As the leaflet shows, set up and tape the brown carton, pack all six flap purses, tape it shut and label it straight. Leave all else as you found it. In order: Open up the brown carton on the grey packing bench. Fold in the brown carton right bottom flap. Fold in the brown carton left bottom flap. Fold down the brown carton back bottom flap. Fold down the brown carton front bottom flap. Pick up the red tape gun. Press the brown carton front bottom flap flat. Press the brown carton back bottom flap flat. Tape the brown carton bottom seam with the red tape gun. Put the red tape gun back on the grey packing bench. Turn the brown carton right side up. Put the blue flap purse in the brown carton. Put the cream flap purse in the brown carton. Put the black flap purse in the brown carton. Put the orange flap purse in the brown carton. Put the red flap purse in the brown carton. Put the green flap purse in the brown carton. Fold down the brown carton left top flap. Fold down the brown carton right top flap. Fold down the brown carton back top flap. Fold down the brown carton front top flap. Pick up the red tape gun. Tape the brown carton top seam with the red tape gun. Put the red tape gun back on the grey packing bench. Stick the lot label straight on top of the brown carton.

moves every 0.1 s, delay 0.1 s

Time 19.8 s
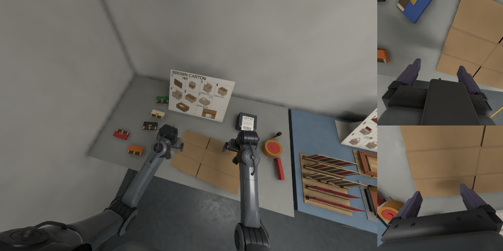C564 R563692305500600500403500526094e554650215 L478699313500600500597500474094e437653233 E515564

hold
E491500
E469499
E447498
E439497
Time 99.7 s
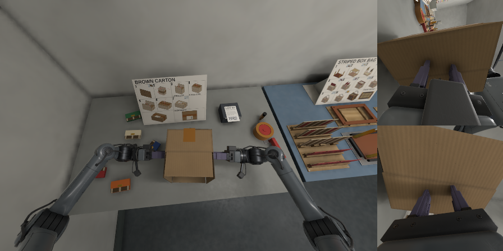C563 R524662294400500503499405469050e610637223 L478662295600500499499405469050e388632228 E500563

R495501500481503501500 L505503499481496500500
R495502499480503501500 L505503499481496500500
R495502499481503501500 L505502499481497500500
R494502499481503501500 L505502500481497501500
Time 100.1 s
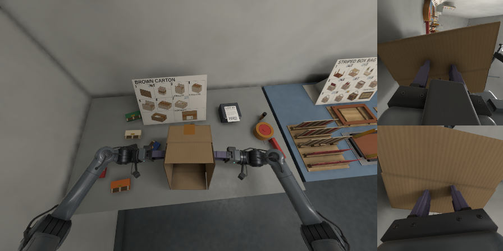C563 R525663295400500507499400498050e607639220 L478663295600500504500400498050e390635224 E500563

R495502500481504501500 L505503500480497501500
R495504500481503500500 L506505499480497501500
R495505499481503500500 L506506499481497501500
R494505500481503500500 L506506500481497501500
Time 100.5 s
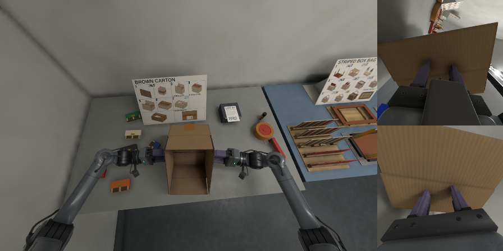C563 R525665294401503511500404527050e605641216 L478665295600502507500404527050e391637221 E500563

R494505500480503500500 L505506499481497502500
R494506500480502500500 L506506499481498502500
R494506500481502500500e502499499 L506507499481498502500
R494508500481502500500e504498500 L506509499481499502500
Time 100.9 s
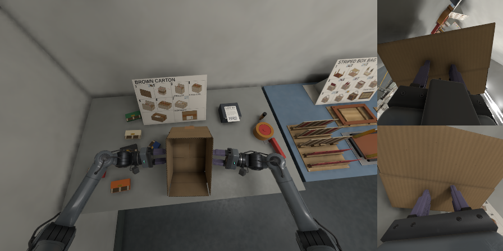C563 R525667295401508513501416554050e604642214 L477667295599507510501415553050e393639218 E500563

R495510499481502500500 L507511499481499501500
R494513500481501500500 L506514499481499502500
R493516500481501500500 L506516499480499502500
R494518500481501500500 L506518499480500501500
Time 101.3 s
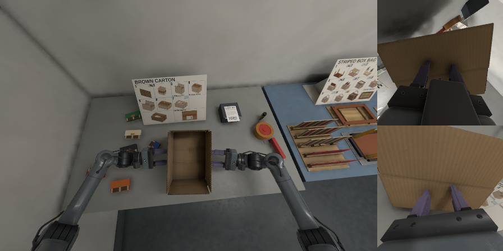C563 R525673294401512512501434575050e605641216 L477672295599512509501434575050e395640219 E500563

R494519500481501500500 L507520499481500501500
R494522500483501500500 L506523499483500501500
R493524500485500500500e494501513 L506525499486500501500
R494521500489500500500e498499512 L506522499489500501500
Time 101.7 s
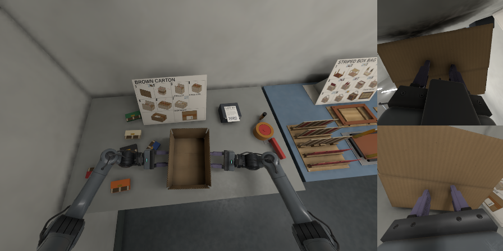C563 R525682294402516509502456590050e602642220 L477682295599515506501457590050e398641223 E500563

R496515500492500500500e499498509 L506515499492501500500
R501508500e501498505 L501508499
R505503500e503498501 L495503499e493495503
R506501500 L493502499
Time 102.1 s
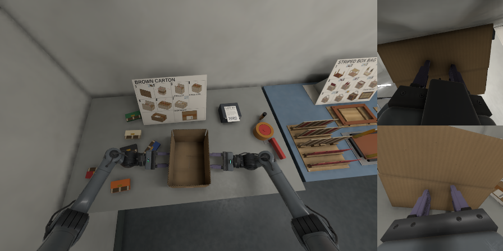C563 R525687294402516507501465594050e603641224 L477687295599516504502466594050e400641228 E500563

hold
hold
hold
R513483500 L487483501
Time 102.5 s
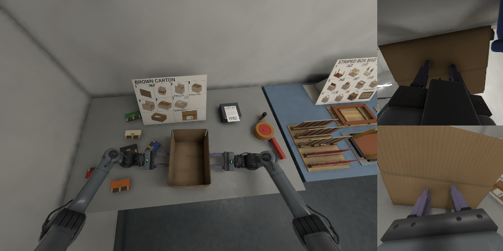C563 R527687294402516507501465594050e603641224 L476687295599516504502465594050e398639228 E500563

R524469499e521489488 L476469501e474486490
R518478499499500500500e518490492 L482477500e478486493
R506493499 L494492499
R501499500
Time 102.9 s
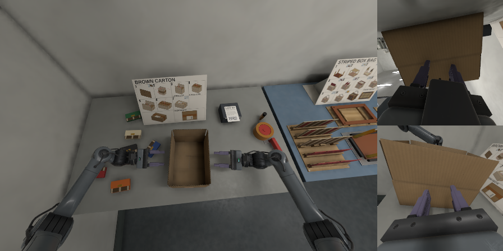C563 R533679294402517508501466594050e609637221 L469679295599516504502466594050e391635225 E500563

hold
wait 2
R499500500
hold
hold
